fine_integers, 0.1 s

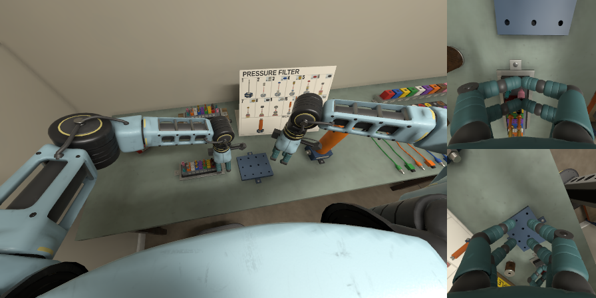R 349 -269 136, -1 0 -100, -82 58 0, 17, tips 19 -17 131, 19 16 131, -19 17 131, -19 -17 131. L 396 -60 51, 0 0 -100, -100 2 0, 0, tips 19 6 109, 19 -7 109, -19 -6 107, -19 6 107. Base. Head -11 58. Camera 120 -15 623, 52 -10 -85, -19 -98 0
34866,-26868,13594,14400,-27860,-23,1681,1857,-1654,13129,1857,1647,13127,-1857,1656,13128,-1857,-1661,13130,39621,-6014,5135,-22008,22408,77,0,1858,599,10873,1857,-713,10892,-1857,-615,10704,-1857,640,10703,0,0,0,-1898,10163

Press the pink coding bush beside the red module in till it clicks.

34909,-26869,13585,14394,-27846,-3,1671,1857,-1648,13132,1857,1637,13132,-1857,1616,13147,-1857,-1623,13149,39627,-5993,4909,-22026,22426,70,56,1858,456,10806,1857,-575,10793,-1857,-507,10716,-1857,503,10713,-17,-21,1,-1904,10161
